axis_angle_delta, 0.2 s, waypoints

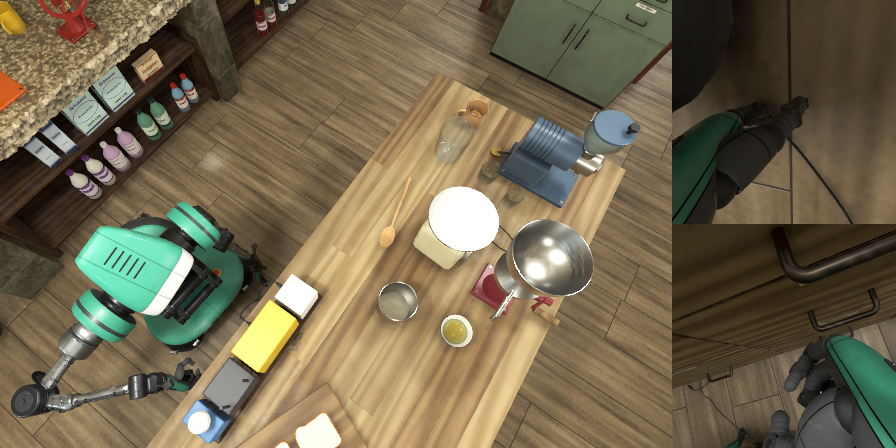R 443 -153 707, -18 78 -59, 70 -32 -64, 10, tips 17 29 106, 17 65 108, 7 44 74, -10 40 66, -21 39 59. L 262 330 74, 70 42 -58, 31 56 77, 33, tips 69 -88 87, 25 -133 108, 4 -138 116, -14 -121 116, -32 -102 103. Base. Camera 860 108 2203, -23 29 -93, 78 62 1

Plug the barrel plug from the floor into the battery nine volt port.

right position: 0.0 0.0 0.0; rotation: 0.94 -0.28 0.17 0.1
left position: 0.3 0.3 0.2; rotation: 0.91 -0.42 -0.02 1.1; gripper: 2.7; thumb: 0.0 0.0 0.0; index: -0.2 0.7 0.5; middle: 0.5 0.3 0.1; ring: 0.0 0.0 0.0; little: 0.0 -0.2 0.0
base: 0.0 0.0 0.0
